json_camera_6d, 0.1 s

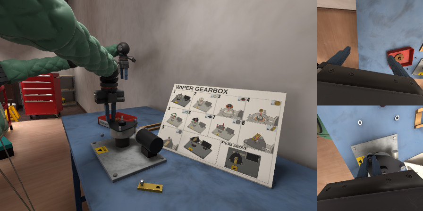R -204 56 659, -3 98 22, 83 -10 55, 12. L -261 -209 1168, -3 98 22, 44 21 -87, 110. Camera 1183, 3 -98 -22
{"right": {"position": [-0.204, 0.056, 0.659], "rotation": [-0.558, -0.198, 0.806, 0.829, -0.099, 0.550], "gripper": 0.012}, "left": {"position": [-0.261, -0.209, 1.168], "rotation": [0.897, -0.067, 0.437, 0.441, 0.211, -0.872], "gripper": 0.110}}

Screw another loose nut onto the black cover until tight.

{"right": {"position": [-0.205, 0.056, 0.659], "rotation": [-0.403, -0.212, 0.890, 0.915, -0.061, 0.400], "gripper": 0.022}, "left": {"position": [-0.261, -0.209, 1.168], "rotation": [0.897, -0.068, 0.438, 0.442, 0.211, -0.872], "gripper": 0.110}}
